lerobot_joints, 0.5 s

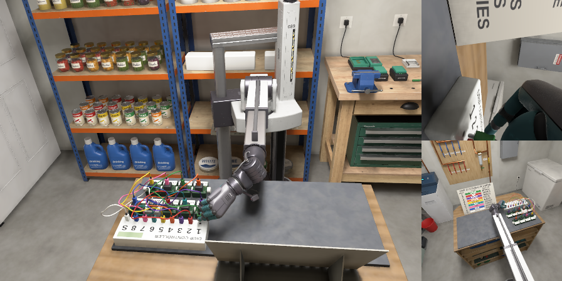R joints 13 92 255 -59 -58 7, 825 -350 88, -24 -78 -58, 93 -35 8, 0, tips 15 37 122, 16 60 122, 7 32 70, -8 29 63, -17 31 56. Torso joints 555. Base. Camera 1678 -334 925, -84 4 -54, 9 99 -7
{"j1.pos": 12.8, "j2.pos": 92.5, "j3.pos": 254.9, "j4.pos": -59.0, "j5.pos": -58.2, "j6.pos": 7.3, "grip.pos": 0, "thumb_x.pos": 15.2, "thumb_y.pos": 37.3, "thumb_z.pos": 122.0, "index_x.pos": 16.1, "index_y.pos": 59.9, "index_z.pos": 121.7, "middle_x.pos": 6.9, "middle_y.pos": 32.1, "middle_z.pos": 70.0, "ring_x.pos": -7.7, "ring_y.pos": 28.8, "ring_z.pos": 63.4, "little_x.pos": -16.9, "little_y.pos": 31.3, "little_z.pos": 55.9, "t1.pos": 555.3, "forward.pos": 0.0, "left.pos": 0.0, "turn_left.pos": 0.0}

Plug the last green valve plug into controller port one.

{"j1.pos": 12.8, "j2.pos": 91.8, "j3.pos": 252.5, "j4.pos": -59.9, "j5.pos": -57.4, "j6.pos": 8.9, "grip.pos": 0, "thumb_x.pos": 17.5, "thumb_y.pos": 52.8, "thumb_z.pos": 116.0, "index_x.pos": 18.2, "index_y.pos": 44.9, "index_z.pos": 116.9, "middle_x.pos": 6.8, "middle_y.pos": 32.0, "middle_z.pos": 69.4, "ring_x.pos": -8.2, "ring_y.pos": 28.9, "ring_z.pos": 62.0, "little_x.pos": -16.3, "little_y.pos": 31.4, "little_z.pos": 56.3, "t1.pos": 555.3, "forward.pos": 0.0, "left.pos": 0.1, "turn_left.pos": 0.0}
